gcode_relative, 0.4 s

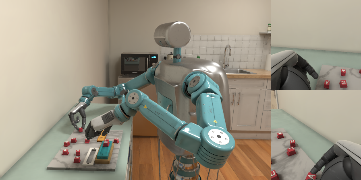R 567 -99 40, -17 54 -83, 95 30 -1, 5, tips 15 32 124, 16 59 125, 7 44 65. L 502 214 130, 18 -54 -82, -94 -33 1, 29, tips 15 -16 124, 15 -77 125, 7 -43 74. Base. Camera 548 998 490, -24 -94 -23, -97 24 1

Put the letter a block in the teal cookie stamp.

T1 G91 G1 X-3.2 Y-0.6 Z-0.4 A-0.3 B-0.3 C-26.8 S0.0
T1 M100 (middle) 0.1 1.1 -1.4
T2 G91 G1 X0.0 Y0.0 Z0.0 A0.0 B0.0 C0.0 S28.5
